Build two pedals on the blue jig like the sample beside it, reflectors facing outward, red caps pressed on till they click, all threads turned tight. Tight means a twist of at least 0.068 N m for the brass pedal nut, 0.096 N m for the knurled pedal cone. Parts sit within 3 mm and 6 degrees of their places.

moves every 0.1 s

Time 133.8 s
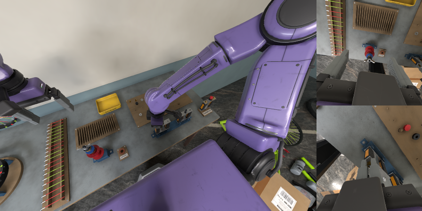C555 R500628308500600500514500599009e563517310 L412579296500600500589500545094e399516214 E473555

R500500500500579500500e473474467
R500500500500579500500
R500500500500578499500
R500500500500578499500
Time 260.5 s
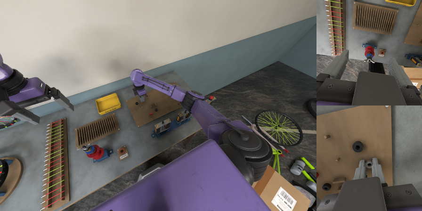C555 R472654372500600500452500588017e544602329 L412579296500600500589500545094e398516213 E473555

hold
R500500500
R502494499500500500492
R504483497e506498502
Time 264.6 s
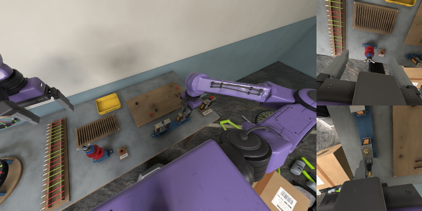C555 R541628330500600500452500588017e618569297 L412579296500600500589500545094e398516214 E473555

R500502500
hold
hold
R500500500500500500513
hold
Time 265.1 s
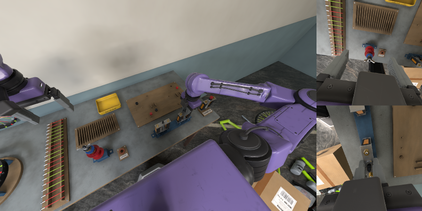C555 R541629330500600500452500588030e618569297 L412579296500600500589500545094e398516213 E473555

hold
hold
R500494500
R500482500
R497471501500497500500
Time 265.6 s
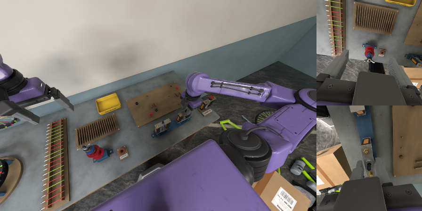C555 R541628330500600500452500588030e618569297 L412579296500600500589500545094e398516213 E473555

R493463504500491500500
R482470508500483500500
R467488516500476500500
R453510522500470500500
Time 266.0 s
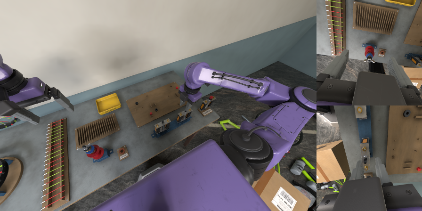C555 R536618332499600500440500580030e615572304 L412579296500600500589500545094e398516214 E473555

R443526526500466500500
R438535528500463500500
R435539528500461500500e439544543
R436541528501460501500e437545534
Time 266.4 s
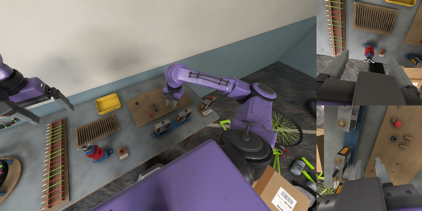C555 R520625339500600499417500556030e598584320 L412579296500600500589500545094e398516213 E473555

R437542526501461501500e438544525
R448543522501465501500e448540514
R464543515501470501500
R480538508501479501500
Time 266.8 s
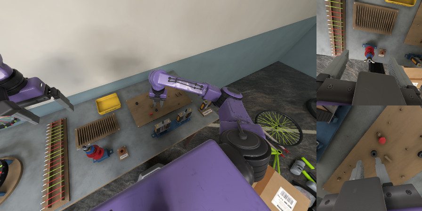C555 R501640348500600499401500514030e581597326 L412579296500600500589500545094e399516213 E473555

R492529503501487501500
R498518501
hold
R500504500
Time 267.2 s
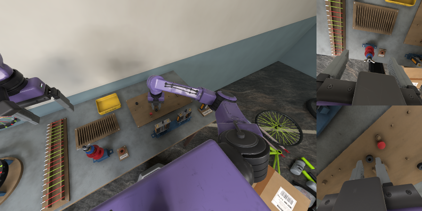C555 R498647349500600499400500503030e579601326 L412579296500600500589500545094e398516213 E473555

hold
hold
hold
R500506500
R499512500500501500500
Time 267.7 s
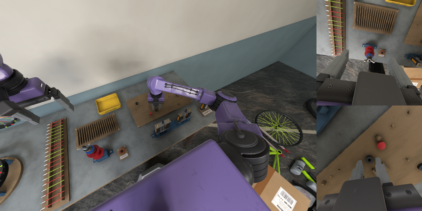C555 R499648349499600500400499502030e579601325 L412579296500600500589500545094e398516213 E473555

R499515500
R499514500e499509496
R500510500
hold
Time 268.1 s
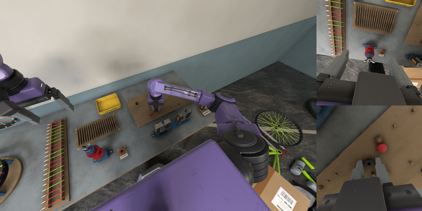C555 R498652349500600499400500503030e578603324 L412579296500600500589500545094e398516213 E473555

hold
hold
hold
R500500500500500500481
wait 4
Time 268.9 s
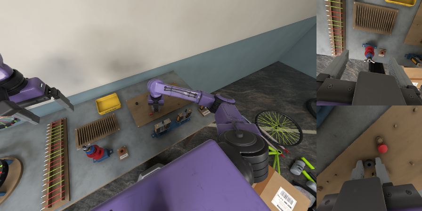C555 R498653349500600500400500503030e578604324 L412579296500600500589500545094e398516213 E473555

hold
hold
hold
R500498500
R500488499
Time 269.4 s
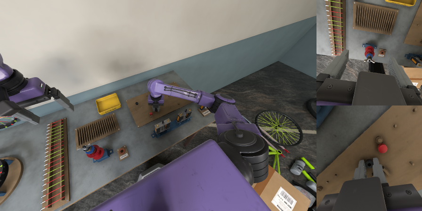C555 R498653349499600499400500503020e578604324 L412579296500600500589500545094e398516213 E473555

R501476496500497500500
R503464489500485500500e505486505
R505457482500470500500e507485504
R507456473500454500500e509485503
